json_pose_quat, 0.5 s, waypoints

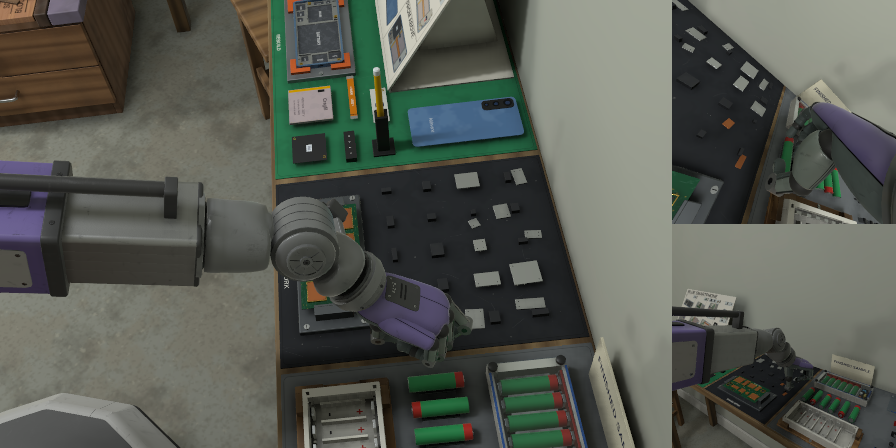R 698 -180 40, -4 -10 -99, 91 -41 1, 18, tips 17 22 105, 17 74 105, 6 36 86, -8 32 78, -19 32 70. Base. Camera 553 -608 908, 10 58 -81, 95 -30 -10
{"arm": {"position": [0.698, -0.180, 0.040], "rotation": [0.032, 0.838, 0.542, -0.043], "gripper": 0.018, "thumb": [0.017, 0.022, 0.105], "index": [0.017, 0.074, 0.105], "middle": [0.006, 0.036, 0.086], "ring": [-0.008, 0.032, 0.078], "little": [-0.019, 0.032, 0.070]}, "base": [0.000, 0.000, 0.000]}

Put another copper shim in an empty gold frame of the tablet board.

{"arm": {"position": [0.721, -0.134, 0.038], "rotation": [0.137, 0.825, 0.516, -0.185], "gripper": 0.005, "thumb": [0.017, 0.026, 0.104], "index": [0.018, 0.064, 0.105], "middle": [0.006, 0.036, 0.087], "ring": [-0.008, 0.031, 0.078], "little": [-0.018, 0.032, 0.070]}}
